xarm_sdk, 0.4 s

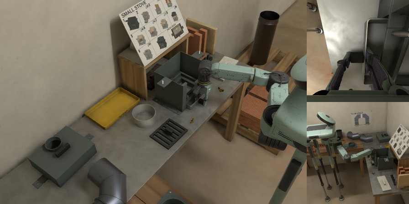R 700 -208 28, 2 0 -100, 100 1 2, 35. Base. Camera 67 883 1266, 48 -52 -71, -76 -65 -4
arm.set_servo_cartesian([700.4, -207.8, 27.5, 179.1, -0.1, 90.3])
arm.set_gripper_position(250)
base.move(0.0, 0.0, 0.0)

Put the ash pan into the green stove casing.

arm.set_servo_cartesian([700.0, -208.2, 30.0, 178.4, -0.1, 90.3])
arm.set_gripper_position(182)
base.move(-0.2, 0.0, 0.0)
